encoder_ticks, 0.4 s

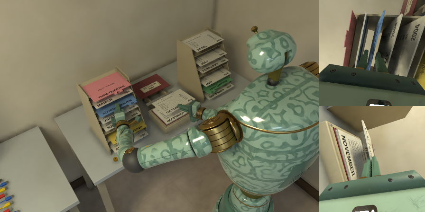R joints 45 16 -92 73 -42 -57 -135, 552 4 910, 93 36 -12, 12 0 99, 3. L joints 55 54 -83 75 73 35 74, 642 333 1033, 94 -33 1, 0 -1 -100, 22. Torso joints 425. Base. Camera -390 722 2041, 62 -38 -69, -57 -82 -6
2561,2226,1004,2882,1570,1400,510,3,2675,2659,1103,2896,2883,2442,2891,22,425,0,0,2048

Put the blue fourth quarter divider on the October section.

2545,2199,994,2809,1514,1407,573,0,2675,2663,1107,2904,2890,2437,2886,0,425,0,0,2048
